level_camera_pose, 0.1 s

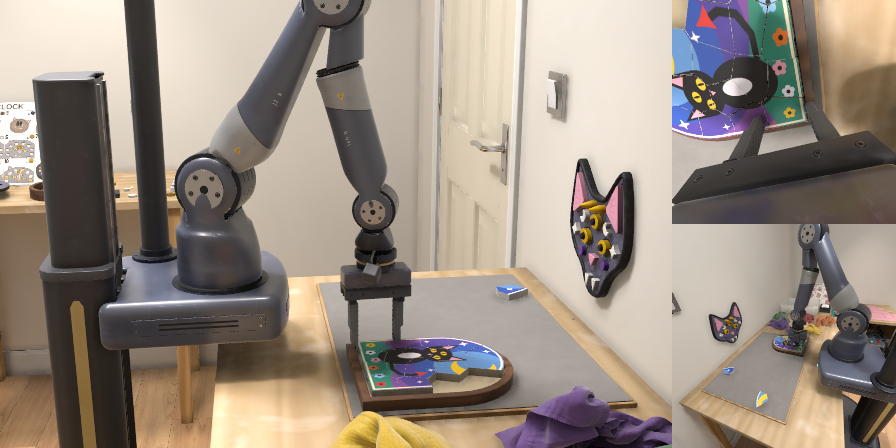R 61 554 1334, 0 100 0, -98 0 -17, 61. Base. Camera 611, 0 26 97, 100 1 0
R515639583500600500402500483061 B500500500

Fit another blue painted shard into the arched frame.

R520635589500600500409500459061
